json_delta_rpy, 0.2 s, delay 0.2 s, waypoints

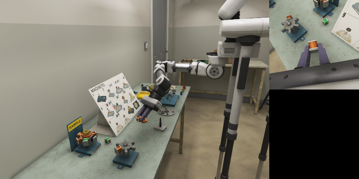R 587 467 119, 39 63 -67, 84 -54 -2, 21. Base. Camera 274 1236 551, 38 -87 -31, -92 -39 -4

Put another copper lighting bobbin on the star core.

{"arm": {"position": {"x": -40.4, "y": 92.9, "z": -28.3}, "rotation": {"roll": 0.6, "pitch": -0.6, "yaw": 0.7}, "grip": 0.00}, "base": {"forward": -0.3, "left": 0.4, "turn_left": 0.0}}
